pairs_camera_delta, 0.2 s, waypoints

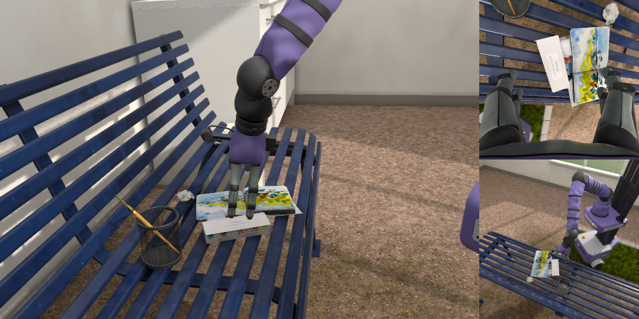R 1 58 870, -13 79 60, -1 -60 80, 126, tips 18 -74 147, 18 74 146, -18 74 147, -18 -74 147. Camera 510, -5 -92 -39

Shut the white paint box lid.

done
